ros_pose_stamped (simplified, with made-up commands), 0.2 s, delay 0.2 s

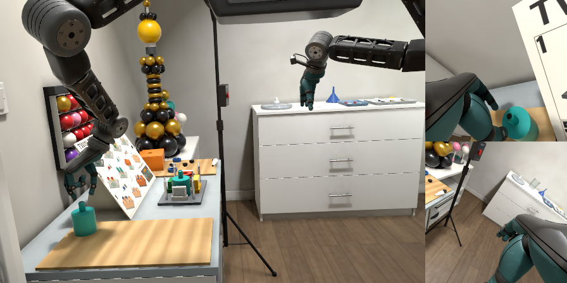R 370 -139 324, 0 0 -100, 100 -1 0, 96, tips 15 -12 123, 21 106 124, 4 106 125, -13 107 122. L 65 571 137, 0 0 -100, 51 -86 0, 20, tips 15 -23 124, 15 -71 125, 6 -44 74, -10 -40 66. Base. Camera -834 117 476, 97 7 -22, 6 -100 -6
right_pose: {position: {x: 0.3699, y: -0.1386, z: 0.3243}, orientation: {x: -0.710, y: -0.704, z: 0.000, w: 0.001}}
right_gripper: {position: 0.0960}
right_thumb: {thumb_x: 0.0149, thumb_y: -0.0120, thumb_z: 0.1231}
right_index: {index_x: 0.0211, index_y: 0.1056, index_z: 0.1242}
right_middle: {middle_x: 0.0039, middle_y: 0.1063, middle_z: 0.1253}
right_ring: {ring_x: -0.0125, ring_y: 0.1067, ring_z: 0.1216}
left_pose: {position: {x: 0.0652, y: 0.5714, z: 0.1370}, orientation: {x: 0.965, y: 0.263, z: -0.002, w: 0.002}}
left_gripper: {position: 0.0198}
left_thumb: {thumb_x: 0.0152, thumb_y: -0.0225, thumb_z: 0.1242}
left_index: {index_x: 0.0151, index_y: -0.0709, index_z: 0.1253}
left_middle: {middle_x: 0.0063, middle_y: -0.0437, middle_z: 0.0737}
left_ring: {ring_x: -0.0100, ring_y: -0.0405, ring_z: 0.0656}
base: {forward: 0.0000, left: 0.0000, turn_left: 0.000}

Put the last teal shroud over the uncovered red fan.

right_pose: {position: {x: 0.3702, y: -0.1388, z: 0.3242}, orientation: {x: -0.710, y: -0.704, z: 0.000, w: 0.000}}
left_pose: {position: {x: 0.0619, y: 0.5755, z: 0.1301}, orientation: {x: 0.963, y: 0.271, z: -0.002, w: 0.001}}
left_thumb: {thumb_x: 0.0153, thumb_y: -0.0225, thumb_z: 0.1242}
left_index: {index_x: 0.0149, index_y: -0.0700, index_z: 0.1255}
left_middle: {middle_x: 0.0063, middle_y: -0.0439, middle_z: 0.0740}
left_ring: {ring_x: -0.0100, ring_y: -0.0405, ring_z: 0.0657}
base: {forward: 0.0001, left: 0.0000, turn_left: 0.000}
